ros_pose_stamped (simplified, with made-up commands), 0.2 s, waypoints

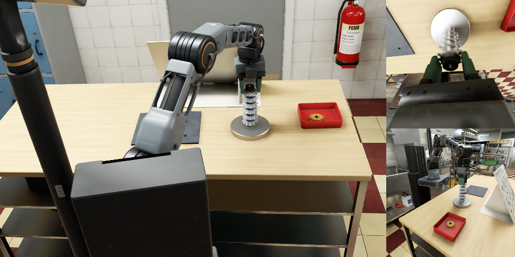R 503 -342 1014, -1 0 -100, -10 -99 0, 44. Base. Camera -736 -67 1747, 82 -5 -57, -11 -99 -8
pose: {position: {x: 0.5028, y: -0.3420, z: 1.0139}, orientation: {x: 0.999, y: -0.052, z: -0.003, w: 0.002}}
gripper: {position: 0.0440}
base: {forward: 0.0000, left: 0.0000, turn_left: 0.000}

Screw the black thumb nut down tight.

pose: {position: {x: 0.5015, y: -0.3424, z: 1.0418}, orientation: {x: 0.999, y: -0.050, z: -0.002, w: 0.003}}
gripper: {position: 0.0840}
base: {forward: 0.0001, left: 0.0000, turn_left: 0.000}
